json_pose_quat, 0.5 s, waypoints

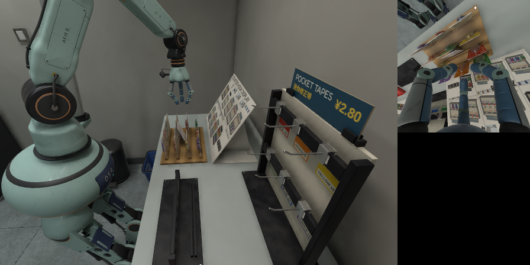R 360 263 196, 3 -10 -99, 86 51 -2, 32, tips 0 -23 147, 21 12 147, -22 12 147. Base. Camera 400 -563 530, 3 85 -53, 100 -5 -2
{"arm": {"position": [0.360, 0.263, 0.196], "rotation": [0.040, 0.494, 0.868, -0.036], "gripper": 0.032, "thumb": [0.000, -0.023, 0.147], "index": [0.021, 0.012, 0.147], "middle": [-0.022, 0.012, 0.147]}, "base": [0.000, 0.000, 0.000]}

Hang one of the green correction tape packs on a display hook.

{"arm": {"position": [0.403, 0.302, 0.181], "rotation": [0.081, 0.638, 0.765, -0.045], "gripper": 0.008, "thumb": [0.000, -0.011, 0.143], "index": [0.006, 0.004, 0.141], "middle": [-0.008, 0.004, 0.141]}}
